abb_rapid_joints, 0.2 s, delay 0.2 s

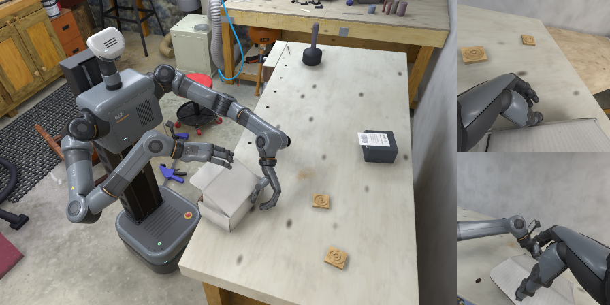R joints 45 44 -30 127 47 -67 57, 557 8 195, 14 52 -84, 89 31 34, 96, tips 17 -12 122, 29 105 124, 6 106 125, -18 106 121. L joints 62 32 -36 49 -98 63 -133, 726 26 52, -19 -77 -61, -89 -12 43, 21, tips 16 -28 124, 25 -65 125, 6 -65 125, -14 -65 121. Torso joints 573. Base. Camera 1124 -549 984, -48 53 -70, 78 62 -6
T_ROB_R: MoveAbsJ [45.0,43.8,-29.8,127.5,46.8,-66.8,57.2], vmax, fine, tool0;
T_ROB_R: g_MoveTo 96.0;
T_ROB_R: Set_thumb [16.6,-12.0,122.1];
T_ROB_R: Set_index [29.0,105.1,123.8];
T_ROB_R: Set_middle [5.6,105.8,124.8];
T_ROB_R: Set_ring [-17.9,106.0,120.8];
T_ROB_L: MoveAbsJ [62.1,31.8,-35.7,49.2,-98.2,63.0,-133.4], vmax, fine, tool0;
T_ROB_L: g_MoveTo 20.5;
T_ROB_L: Set_thumb [16.3,-28.3,124.1];
T_ROB_L: Set_index [25.2,-65.3,124.6];
T_ROB_L: Set_middle [5.6,-65.3,124.9];
T_ROB_L: Set_ring [-14.2,-65.2,121.2];
Set_torso [573.3];
Set_base [0.0,0.0,0.0];

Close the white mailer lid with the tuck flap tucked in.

T_ROB_R: MoveAbsJ [43.9,42.9,-33.3,130.8,36.2,-73.5,68.1], vmax, fine, tool0;
T_ROB_R: Set_thumb [16.0,-11.5,122.6];
T_ROB_R: Set_index [29.2,104.8,123.8];
T_ROB_R: Set_middle [5.6,106.0,124.8];
T_ROB_R: Set_ring [-18.2,106.1,120.8];
T_ROB_L: MoveAbsJ [63.7,29.4,-35.6,45.6,-96.6,64.2,-138.4], vmax, fine, tool0;
T_ROB_L: g_MoveTo 20.9;
T_ROB_L: Set_thumb [16.5,-28.3,124.2];
T_ROB_L: Set_index [25.1,-65.3,125.1];
T_ROB_L: Set_middle [5.6,-65.2,125.2];
T_ROB_L: Set_ring [-14.0,-65.1,121.2];
Set_base [0.1,0.0,0.0];
